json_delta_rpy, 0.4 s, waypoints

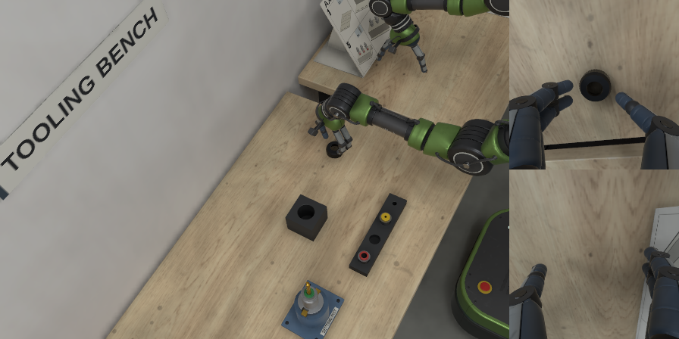R 660 -182 66, 0 0 -100, 100 0 0, 126, tips 0 -75 146, 12 74 147, -12 74 147. L 710 185 52, -9 3 -100, 94 -33 -9, 57, tips 0 38 145, 12 -36 147, -12 -37 146. Base. Camera 232 1002 1373, 40 -39 -83, -83 -53 -15

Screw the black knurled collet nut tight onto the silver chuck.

{"right": {"position": {"x": 0.1, "y": -0.2, "z": -0.1}}, "left": {"position": {"x": -0.2, "y": 0.8, "z": -12.5}, "index": {"index_x": 0.0, "index_y": -0.3, "index_z": 0.0}, "middle": {"middle_x": 0.0, "middle_y": -0.1, "middle_z": -0.1}}}
